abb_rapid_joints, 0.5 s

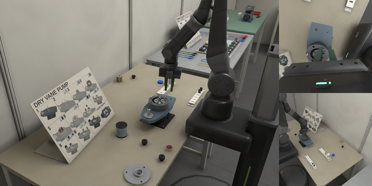R joints -11 18 126 1 36 84, 322 -12 165, 0 1 -100, -96 -28 0, 20. Torso joints 525. Base. Camera -133 1116 799, 43 -76 -48, -87 -50 1
MoveAbsJ [-11.1,17.8,126.0,1.2,36.0,84.2], vmax, fine, tool0;
g_MoveTo 19.9;
Set_torso [524.8];
Set_base [0.0,0.0,0.0];

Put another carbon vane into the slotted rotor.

MoveAbsJ [19.7,25.0,126.6,-0.5,28.5,20.9], vmax, fine, tool0;
g_MoveTo 19.8;
Set_base [0.1,0.1,0.0];
